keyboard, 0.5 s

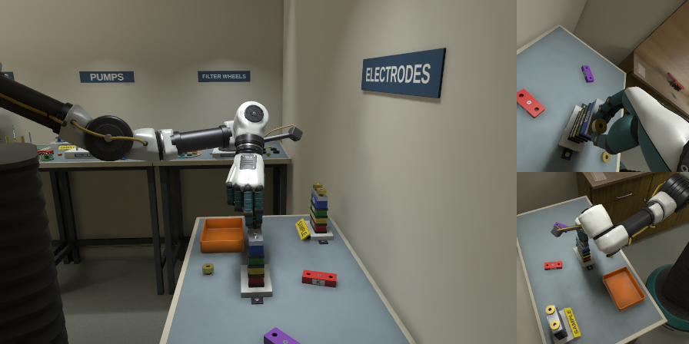R -9 292 714, 0 100 0, -7 0 -100, 21, tips 15 28 125, 24 64 126, 6 64 125, -10 40 66, -21 39 59. Base. Camera 432, 0 26 97, 100 0 0

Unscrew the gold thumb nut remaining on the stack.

> w1 q15 x18 thumb 2 16 -5 index -2 -7 -1 middle 0 -6 -2 ring 0 0 -2 little 0 0 -3
